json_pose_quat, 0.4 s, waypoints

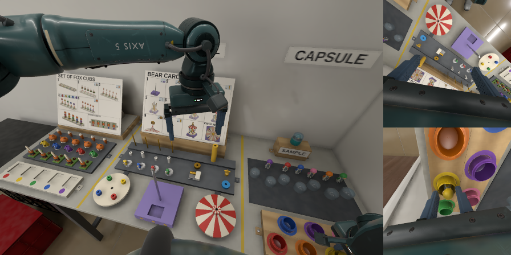R 144 -464 55, -4 -26 -97, 99 -14 0, 35. L 409 -77 361, 0 0 -100, 0 100 0, 110. Base. Head -10 40. Camera 113 -15 629, 75 -13 -64, -17 -98 0
{"right": {"position": [0.144, -0.464, 0.055], "rotation": [0.087, 0.749, 0.649, -0.099], "gripper": 0.035}, "left": {"position": [0.409, -0.077, 0.361], "rotation": [0.000, 0.000, 1.000, 0.000], "gripper": 0.110}, "base": [0.000, 0.000, 0.000], "head": [-0.174, 0.698]}

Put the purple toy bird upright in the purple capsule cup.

{"right": {"position": [0.161, -0.463, 0.082], "rotation": [0.083, 0.752, 0.647, -0.096]}, "head": [-0.176, 0.698]}
